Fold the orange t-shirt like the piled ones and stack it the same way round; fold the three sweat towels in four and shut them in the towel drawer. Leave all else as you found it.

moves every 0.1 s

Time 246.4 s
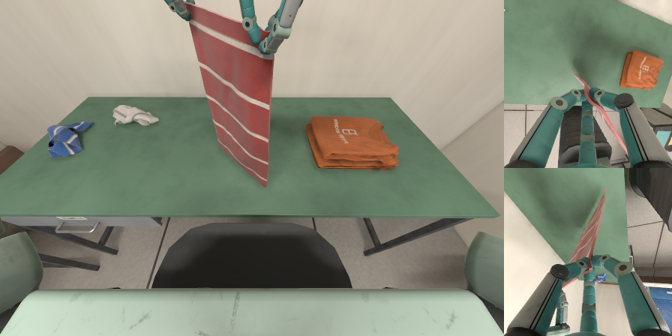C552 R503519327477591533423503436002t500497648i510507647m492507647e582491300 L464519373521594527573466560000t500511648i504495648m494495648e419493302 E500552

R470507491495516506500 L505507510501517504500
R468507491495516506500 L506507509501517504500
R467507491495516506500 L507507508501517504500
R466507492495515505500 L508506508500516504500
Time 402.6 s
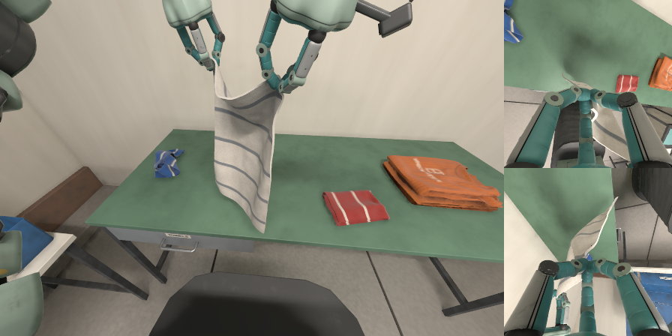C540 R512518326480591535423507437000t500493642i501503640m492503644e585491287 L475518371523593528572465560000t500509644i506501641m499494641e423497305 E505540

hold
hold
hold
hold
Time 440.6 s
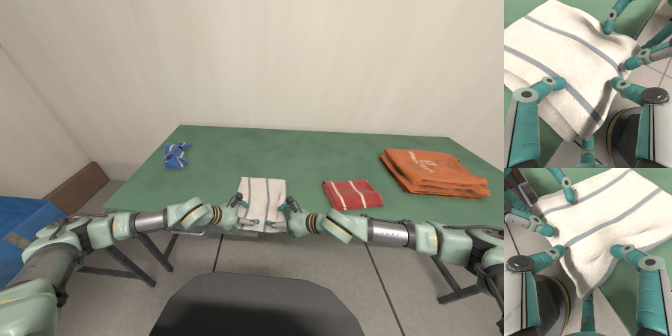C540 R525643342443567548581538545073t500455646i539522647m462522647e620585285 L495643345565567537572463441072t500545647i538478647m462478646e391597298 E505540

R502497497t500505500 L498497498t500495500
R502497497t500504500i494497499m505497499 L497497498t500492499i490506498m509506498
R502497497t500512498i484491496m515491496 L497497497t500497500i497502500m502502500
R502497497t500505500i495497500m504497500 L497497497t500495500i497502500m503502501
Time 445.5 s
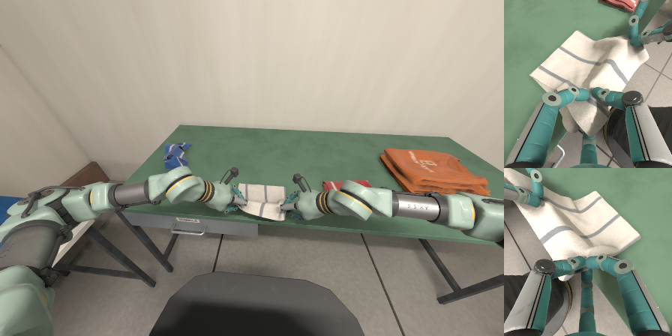C540 R529619341450573547586534539003t500487643i507500641m491503642e623566288 L490616345558573536577466446006t500515644i507498642m490497642e388578305 E505540

R502471505497502497500 L499468506498497503500
R502469505497503497500 L499467505498497503500
R501467505497503497500e494471509 L499466505498497503500
R501466505497503497500 L499465505497497504500
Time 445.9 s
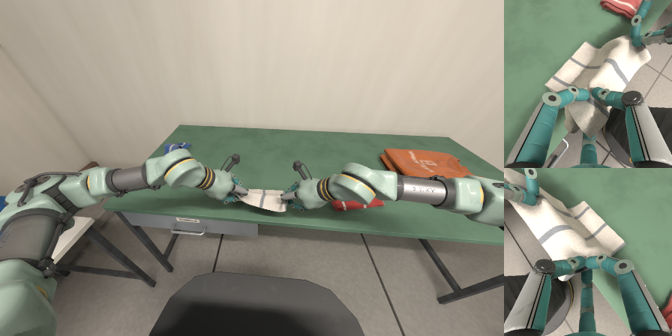C540 R529609343453576545588533535003t500487643i507500641m491503642e622558290 L490606347555575536580467449006t500515644i507498642m490497643e390571309 E505540

R501465504497503496500 L499465505497496504500
R502466504497503496500 L500465504498496504500
R502466503497503497500 L499466504498496503500m532516473
R501467502497504497500 L499467503498497503500
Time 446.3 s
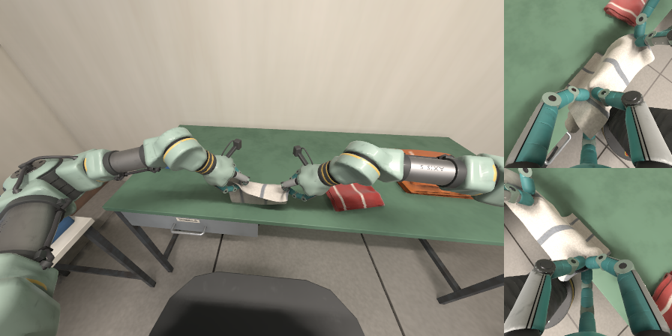C540 R530599345457579544590531532003t500487643i507500641m491503642e620549292 L490596349550578536583468453006t500515644i507498642m490497643e393563312 E505540

R501468501498504497500 L499468502498497503500
R501470500498503497500 L499470500498497503500
R501472500498502497500 L499471500498498503500
R501472499498502498500 L498472499498498503500
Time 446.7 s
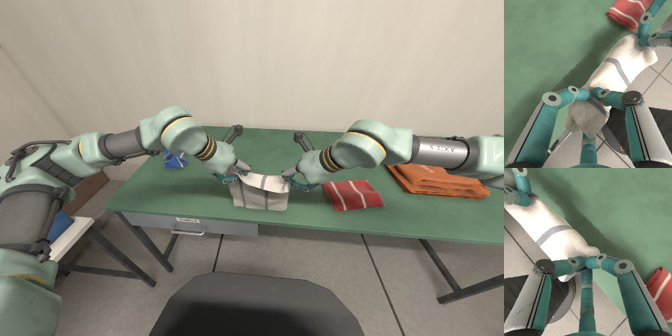C540 R530590346461581544591529528003t500487643i507500641m491503642e618542293 L490587349547581536585470456006t500515644i507498642m490497643e396555314 E505540

R501472499498502498500 L498472499
R502474499498502498500 L498473499499498502500
R501476499498502498500 L499475499498498502500
R501480498498502498500 L499478499498498503500
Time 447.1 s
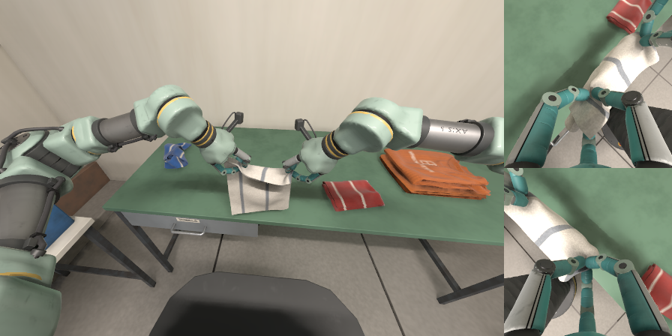C540 R530581346463582543592529525003t500487643i507500641m491503642e616536293 L490579350545582535586471458006t500515644i507498642m490497643e397549315 E505540

R501483498498501498500 L499483499
L498488499
hold
R501497499
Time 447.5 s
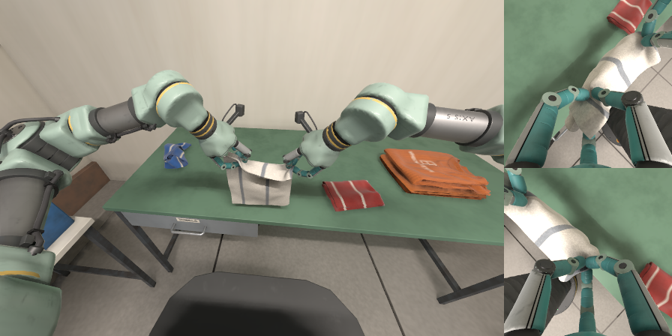C540 R530578346464583542593528524003t500487643i507500641m491503642e615533294 L490575349543583535587472460006t500515644i507498642m490497643e399545316 E505540

hold
hold
hold
hold
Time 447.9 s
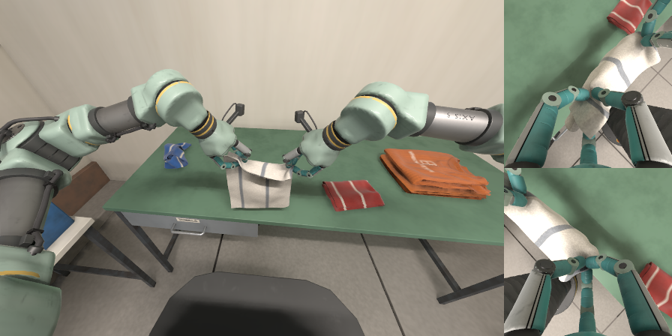C540 R529577346464583542593528524003t500487643i507500641m491503642e615533294 L490575349543583535587472460006t500515644i507498642m490497643e399545316 E505540

hold
hold
hold
hold
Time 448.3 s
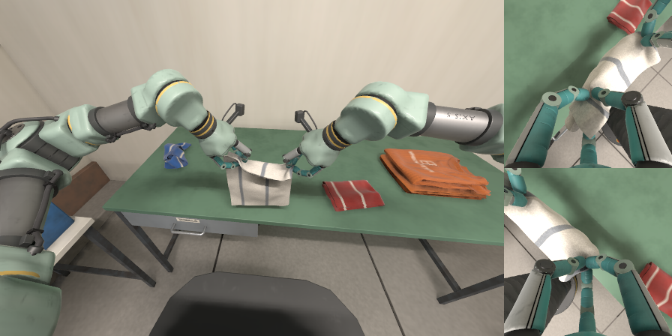C540 R529577346464583542593528524003t500487643i507500641m491503642e615533294 L490575349543583535587472460006t500515644i507498642m490497643e399545316 E505540

hold
hold
hold
hold
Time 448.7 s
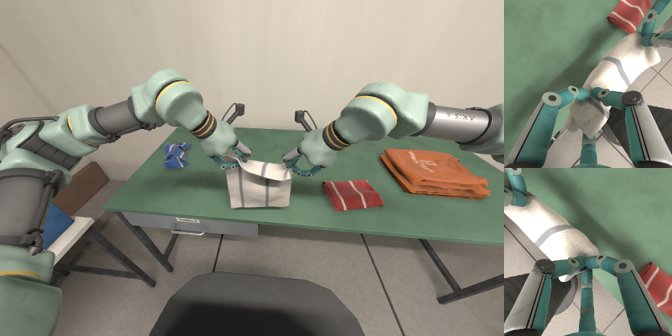C540 R529577346464583542593528524003t500487643i507500641m491503642e615533294 L490575349543583535587472460006t500515644i507498642m490497643e399545316 E505540

hold
hold
hold
hold
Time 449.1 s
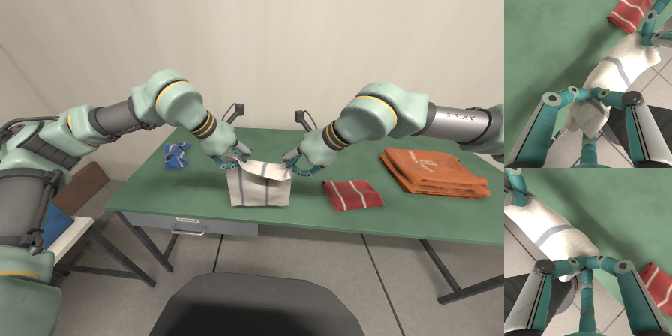C540 R529577346464583542593528524003t500487643i507500641m491503642e615533294 L490575349543583535587472460006t500515644i507498642m490497643e399545316 E505540

hold
hold
hold
hold
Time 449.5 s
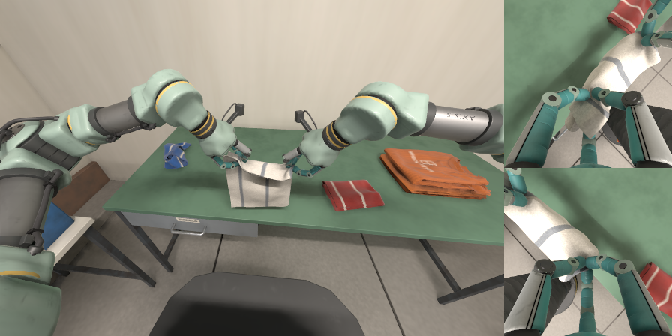C540 R529577346464583542593528524003t500487643i507500641m491503642e615533294 L490575349543583535587472460006t500515644i507498642m490497643e399545316 E505540

hold
hold
hold
hold
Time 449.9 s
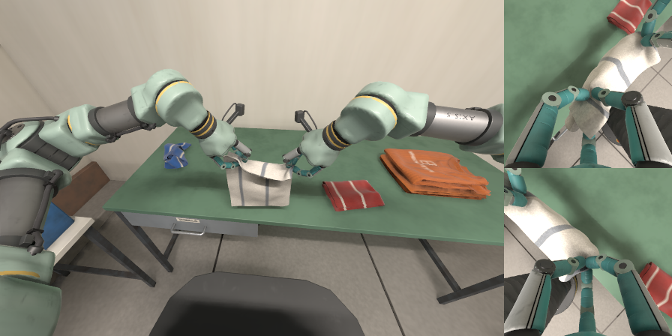C540 R529577346464583542593528524003t500487643i507500641m491503642e615533294 L490575349543583535587472460006t500515644i507498642m490497643e399545316 E505540

R502503500 L499503501500499500500
R502508502 L499508502
R502513504500501500500 L500514504
R502516506 L500516506501500500500
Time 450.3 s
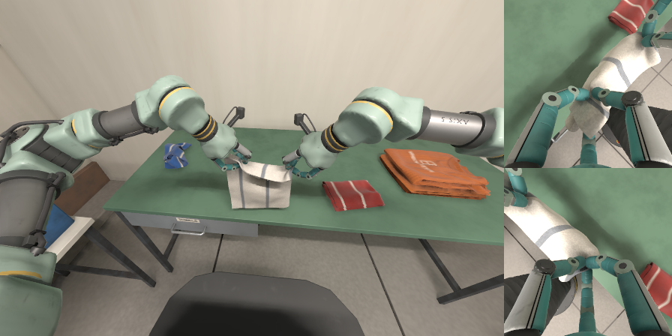C540 R530580347464583542593528524003t500487643i507500641m491503642e615535294 L490578351543583535587472460006t500515644i508498642m490497643e399547316 E505540

R501517507501501500500 L500518507
R501517508 L500518508501500499500
R502516511501500500500 L500516511
R503515514 L500515514
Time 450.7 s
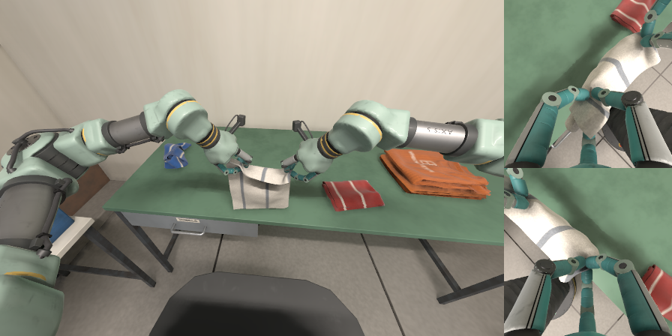C540 R530586350464583543593528524003t500488643i507500641m491503642e615538295 L491584354544582535587471459006t500515644i508498642m490497643e399551316 E505540

R503514519 L500513519
R503513523 L501513523
R503512527 L501512527
R504512529 L502512529
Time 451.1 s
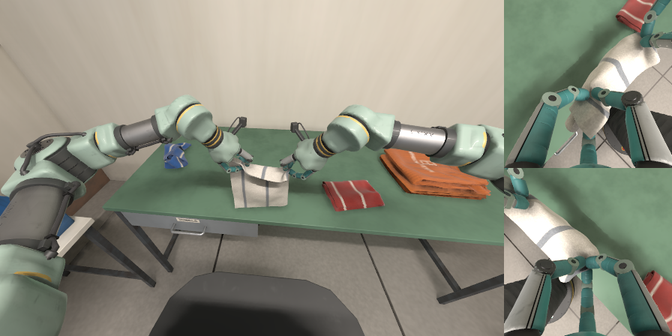C540 R530590358464583543593528524003t500488643i507500641m491503642e613542297 L492588361544582535587471459006t500515644i508498642m490496643e401554317 E505540

R504512529 L502512530
R504513529 L501512529
R504514528t500524484 L501513528501499500500
R504514528501501500500 L501513528501498500500
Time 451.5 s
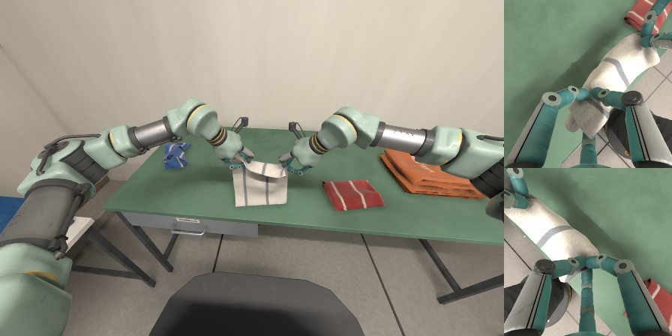C540 R531595368464583543593528524003t500488643i507500641m491503642e610545300 L492593371544582536587471460006t500515644i508498642m490496643e404557319 E505540

R504515528501502500500 L502515529
R504515529502502501500 L502515529501498499500
R504515529502502501500 L501516528501498499500
R503516527 L501516527502498499500
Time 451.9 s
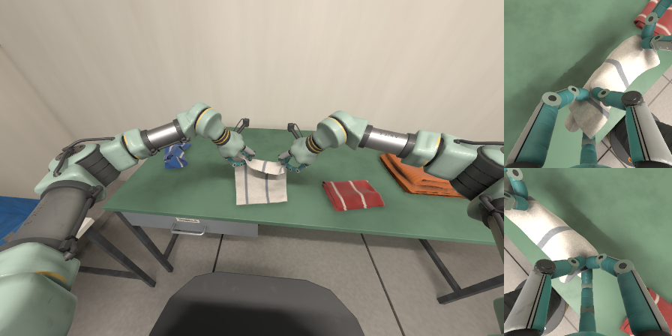C540 R532600377463582545593529523003t500488643i507500641m491503642e607549303 L493598381544582537587470461006t500515644i508498642m490496643e408560321 E505540

R503516524502502500500 L501516524502498499500
R503516521 L501516522
R503515518502502501500 L501515518502498499500
R503515516 L500515515
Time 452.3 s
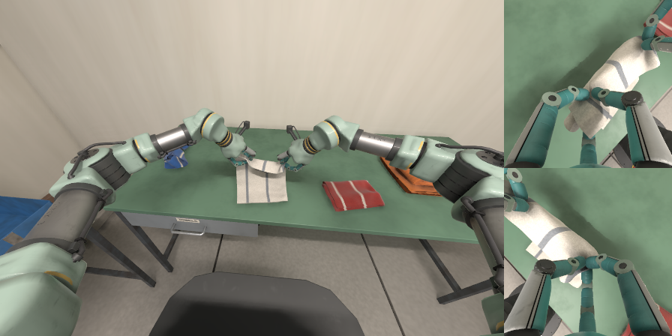C540 R533606384464581546593530522003t500488643i507500641m491503642e603553306 L494603388545581539588470462006t500515644i508498642m490496643e412564322 E505540

R503515513502502501500 L500515513502498499500
R502515511502501501500 L500515512502499498500
R502516508502501501500 L500515509
R502516506502501501500 L499515505502499498500
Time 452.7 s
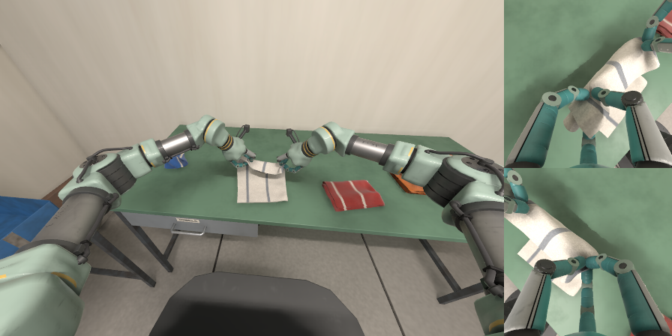C540 R533611388463579548593531521003t500488643i507500641m491503642e602558307 L495609392546579541587469462006t500515644i508498642m490496643e414568322 E505540

R501516500502500501500 L499515500
R501516495502499501500 L498516495502501499500
R501516489502498501500e505512496 L497516490502502499500
R500517485502498501500e508512493 L497516485501503498500
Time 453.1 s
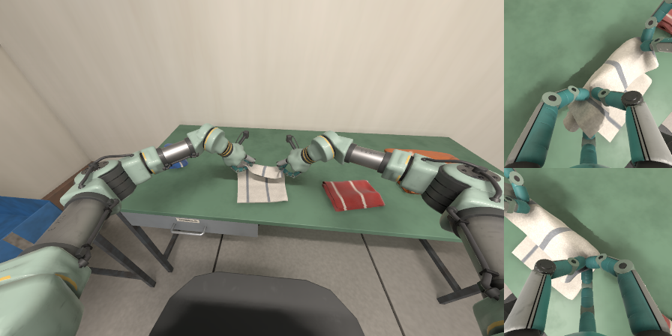C540 R533616387461578549592531523003t500488643i507500641m491503642e603562306 L494614390547578542586468461006t500515644i508498642m490496643e412572321 E505540

R500516482502497501500e509511493 L497515482501503498500
R499516480502497501500 L497515480501503498500t500473483
R500515479502497501500 L497515480502503499500
R499515479501497501500 L497515479501503499500
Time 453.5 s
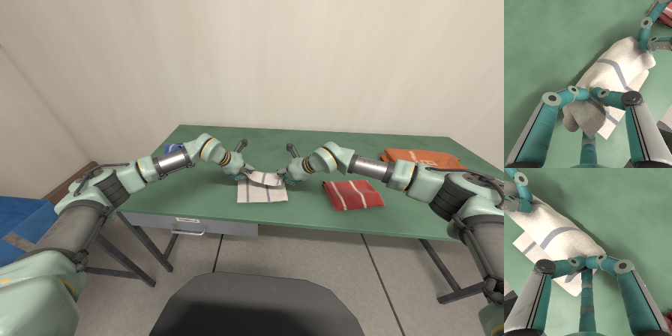C540 R533621381458576550591532527003t500488643i507500641m491503642e606565303 L494619385550576541584467457006t500514644i508498642m490496643e408576318 E505540

R500515478501497501500 L496514479502503499500
R499514478501497501500 L496514478501503498500t500473482
R499512480502497501500 L497512480501503498500
R500510483502497501500 L497509484501503498500
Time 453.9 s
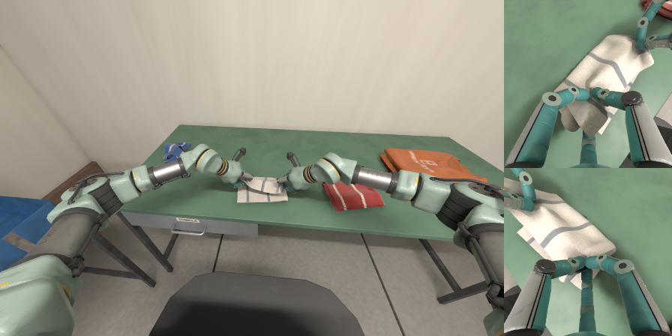C540 R532626375456575550589533530003t500488643i507500641m491503642e610569300 L493624378553575540582466454006t500514644i508498642m490496643e404580315 E505540

R500506489501498501500 L498505489
hold
R501500497
hold
hold
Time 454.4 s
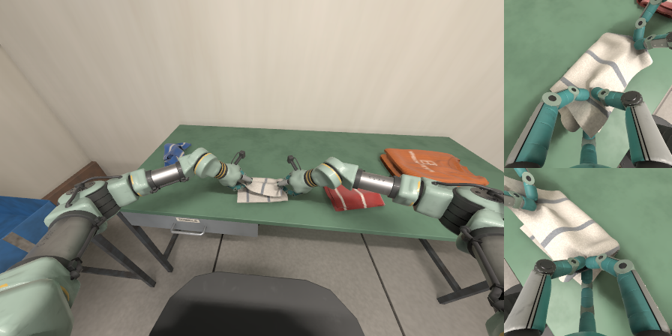C540 R532627373454574549589534532003t500488643i507500641m491503642e611570298 L493625377554574540581466453006t500514644i508498642m490496643e402582314 E505540

R502501499499499499500 L500502497500501501500
R504503500499498498500 L501505496499501502500
R505506501498498497500 L503508494498502503500
R506507502498498497500 L504510493498502504500
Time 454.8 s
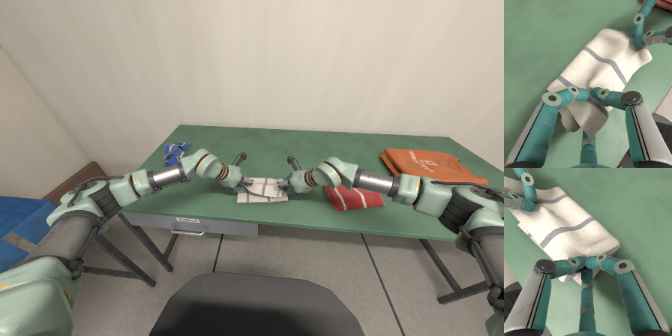C540 R533629373455576547589532533003t500488643i507500641m491503642e611570299 L494627376553575538581467452006t500514644i508498642m490496643e403582314 E505540

R506508502497498497500 L505511493498503504500
R507508502497497497500 L505512492498503503500
R507508502497497497500 L505512492498502503500
R507508502497497497500 L504511492498502503500
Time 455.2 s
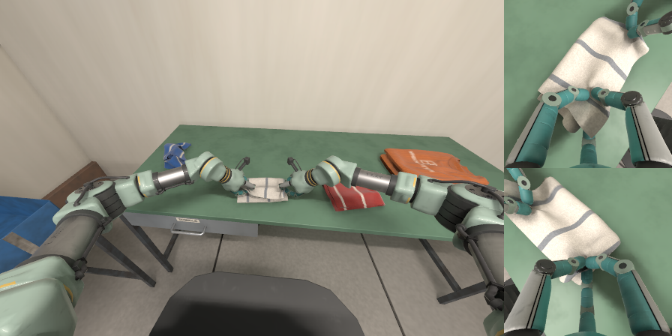C540 R535632374456578543589531534003t500488643i507500641m491503642e610570300 L496631373552578535581468450006t500514644i507498642m490497643e405583315 E505540

R505507501498498497500 L503509493498502503500
R505505501498498497500 L502507495498502503500
L501505496498502503500
hold
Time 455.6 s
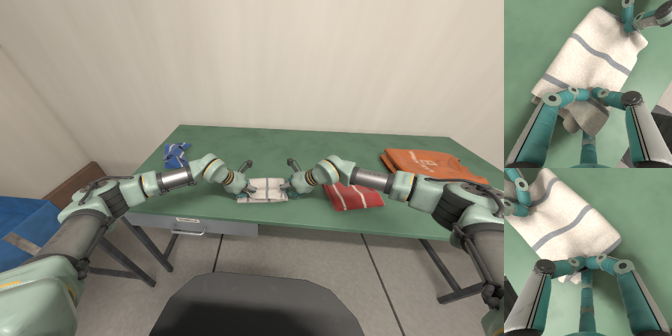C540 R536634375457580541589530536003t500488643i507500641m491503642e609570301 L497634372550580532581470449006t500514644i507498642m490497643e407583316 E505540

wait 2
R501499499 Lm532516472
hold
Rt500521486i475490479m528486478 Lt500476485i474513478m529514477
R502498499499500499500t500508495i490498493m513495492 L499498499t500490494i489504492m514506491
R502498499499499499500t500491502i509510504m493506503 L499497499500501501500t500507501i509493503m494494502
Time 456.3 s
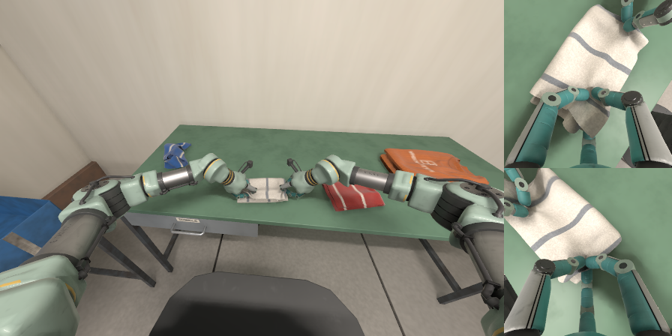C540 R536634375457581540589530536005t500486643i508500641m490504643e608569301 L497634372550581532581470449008t500515644i508497642m489496643e407583316 E505540

R501497499499499498500t500485503i517514505m485511504 Lt500513502i517488504m487490503
R501497499t500485503i518515505m484510504 L499497499499502502500t500514502i518487504m485489503
R499496499499499499500i512508503m489507502 L499497499t500509502i512492503
R499496499499499499500t500498501i504503501m496502501 L500496499t500502501i504498501m496497501
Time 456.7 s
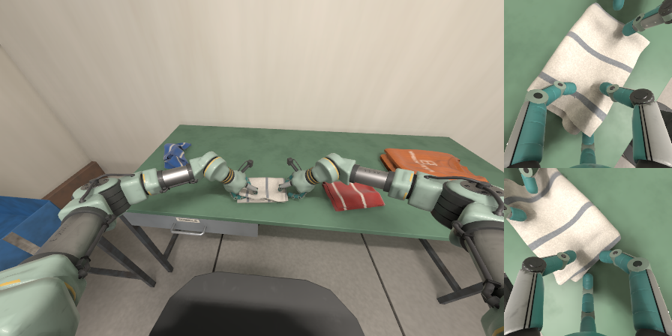C540 R536634375458582539589529536042t500471647i525515647m475515647e608568301 L496634372549582530580471448043t500529647i525485647m474485647e408582316 E505540

R499496499499498499500m501500500 L500496499499501501500i500501500m501500500
R500496499t500501500i499499500m501499500 L500496499499501502500i499501500
R500497499499499499500 L500496499m501501500
R500497499499499498500 L500496499499501502500i499500500
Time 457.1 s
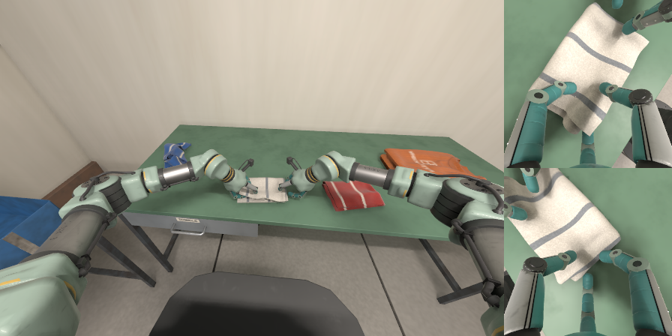C540 R536633375458583537588528537040t500472647i524514647m476514647e607567302 L496633372548583529580472448041t500528647i525486647m476486647e408580317 E505540

R500497499499499498500
R500496499 L499497499499501501500
R500496499499499499500 L499497499500502501500
R500496499499499499500 L499496499500502501500
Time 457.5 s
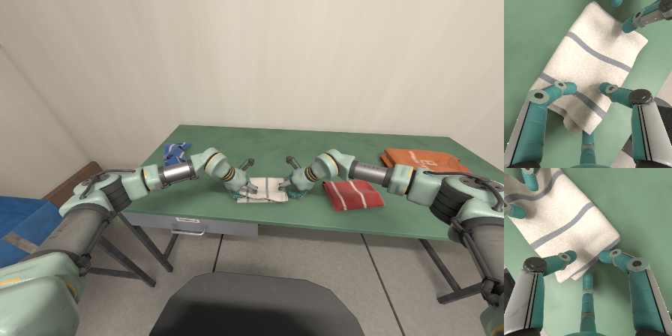C540 R537632375459584536588527538040t500472647i524514647m476514647e607566302 L496632372547584527580472447041t500528647i524486647m475486647e409579318 E505540

R500497498499498499500
R502497498499499499500 L498497499499501501500
R504497497 L496498498
R508497495 L492497496
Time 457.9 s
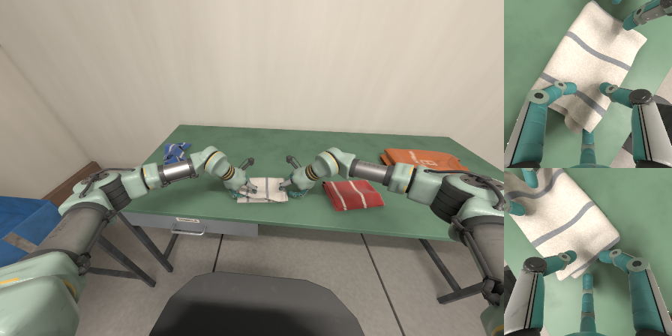C540 R537632375459585534588527539040t500472647i524514647m476514647e607566303 L495632372547584526579473446041t500528647i524486647m475486647e409578318 E505540

R512498492 L486498494
R516498489 L481498492
R519498487 L478498491
R522498486 L476498491
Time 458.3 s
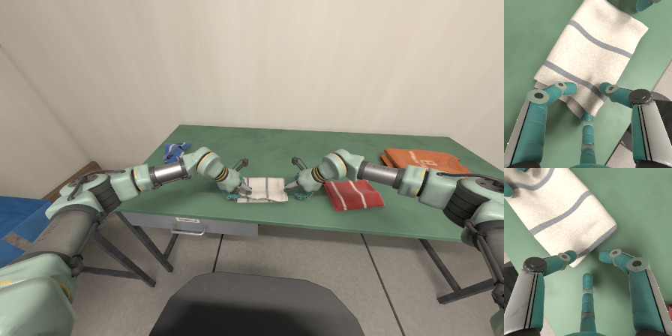C540 R543631372459585535588526539040t500472647i524514647m476514647e611565300 L489632370547584526580473446041t500528647i524486647m476486647e404578316 E505540

R523498486 L475498491
R523498488 L475498492
R521498489 L477498493
R519495491499500499500 L480495495500499501500
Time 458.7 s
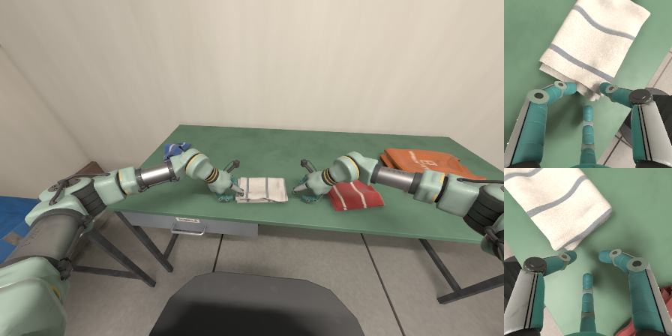C540 R550631368459585535588526539040t500472647i524514647m476514647e617565295 L481631368547584526580473446041t500528647i524486647m476486647e397577312 E505540

R517490493498502498500 L482491496499498502500
R516483494497503497500 L483483498498497504500
R515475494497504496500 L483475498497497504500
R514469495497504496500 L485469498497496505500
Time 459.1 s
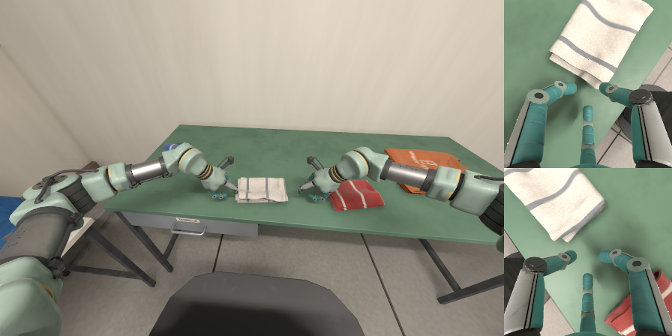C540 R555626366463587533590525535040t500472647i524514647m476514647e620561292 L476626367543587526582475449041t500528647i524486647m476486647e394573311 E505540

R514465496496504496500 L485466498497496505500
R512467496496503496500 L488467498497496505500
R510471497496503496500 L490471499497496505500
R507479497497503497500 L493478499
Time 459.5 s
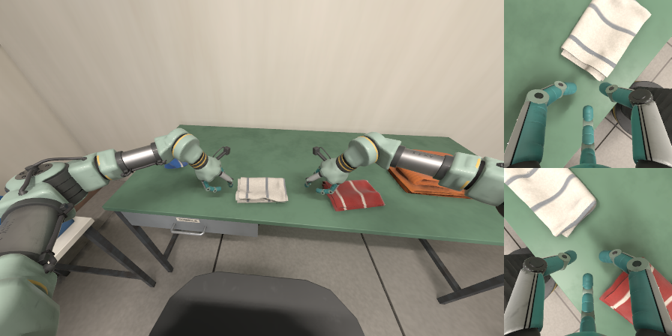C540 R560616366468590531593522531040t500472647i524514647m476514647e621554291 L472616367537590525586478454041t500528647i524486647m476486647e392566311 E505540

R503487498498502498500
L498493499499499501500
hold
R500498499
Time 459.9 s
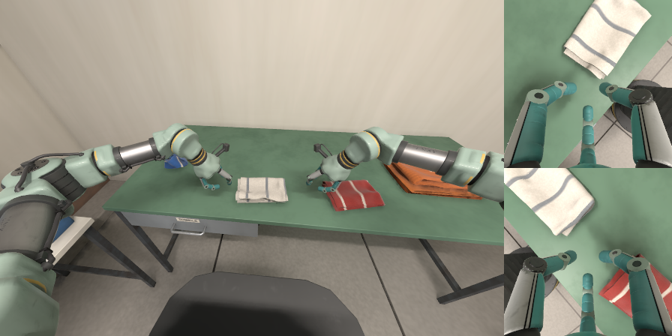C540 R560614365470590530593521529040t500472647i524514647m476514647e621551292 L471614367535590524587478455041t500528647i524486647m476486647e392563312 E505540

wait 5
L499499500
hold
hold
hold
E502500
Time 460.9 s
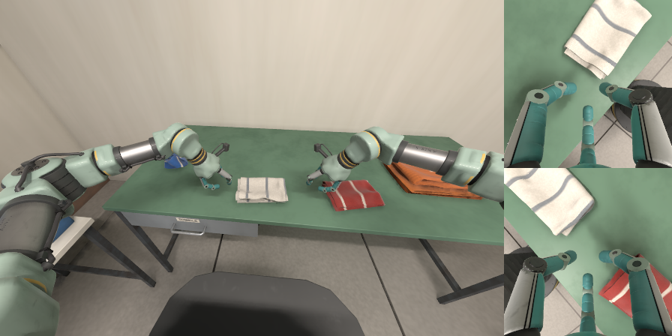C540 R560614365470590530593521529040t500472647i524514647m476514647e621551291 L471614367535590524587478455041t500528647i524486647m476486647e393563312 E505540

E517498
E545496
E579493
E610490
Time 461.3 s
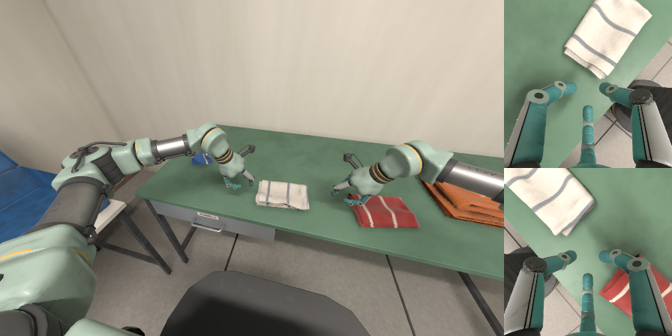C539 R587614349477590536597521509040t500472647i524514647m476514647e631552265 L500615370539590516575478438041t500528647i524486647m476486647e412564332 E517539

E630488
E636487
E627488
E604491
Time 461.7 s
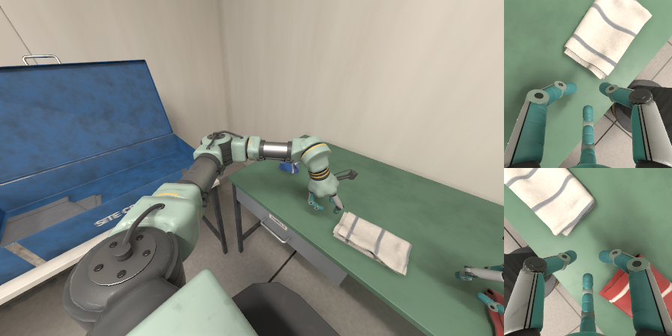C536 R638616283500590543587521455040t500472647i524514647m476514647e629553188 L575616347542590492530478407041t500528647i524486647m476486647e481565363 E549536

E570494
hold
hold
hold
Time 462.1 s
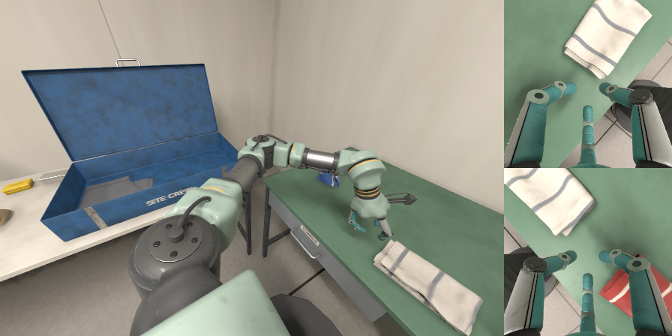C535 R645616257507590542578521441040t500472647i524514647m476514647e620553166 L595616332540590485513478403041t500528647i524486647m476486647e505565364 E560535

hold
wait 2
L498497498500501499500
L497491494501503496500t500505500i504498500m496498500
L494483490501506493500
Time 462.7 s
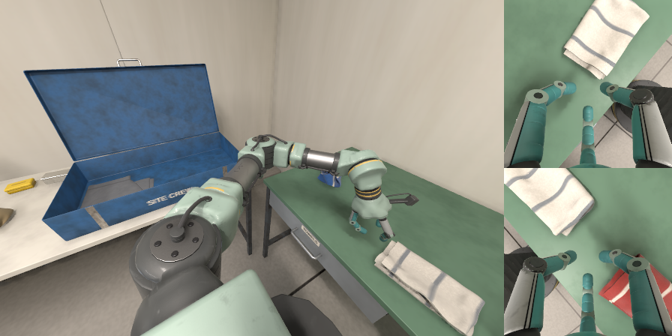C535 R645616257507590542577521440040t500472647i524514647m476514647e619553165 L595615331541590484510478403045t500531647i526485647m474485647e505565364 E560535

L492474486501508490500
L491468483501509489500
L490463479501509488500
L489460477501509489500
